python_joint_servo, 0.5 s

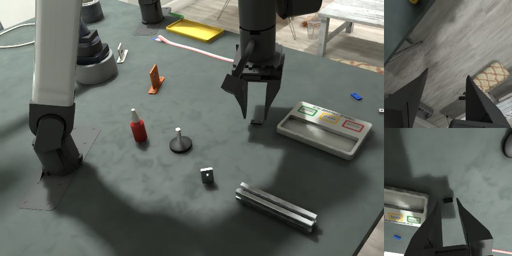R joints 26 23 98 58 90 -59, 387 -184 29, 1 1 -100, -100 9 -1, 33. L joints 1 26 76 80 90 1, 398 296 109, -2 0 -100, -1 100 0, 75. Camera 412 -677 410, -22 74 -63, 98 18 -12
right.servo_j([0.447, 0.401, 1.711, 1.018, 1.565, -1.037])
right.gripper.move(0.033)
left.servo_j([0.012, 0.453, 1.319, 1.394, 1.574, 0.025])
left.gripper.move(0.075)

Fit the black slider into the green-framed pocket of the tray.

right.servo_j([0.386, 0.338, 1.787, 0.951, 1.452, -1.095])
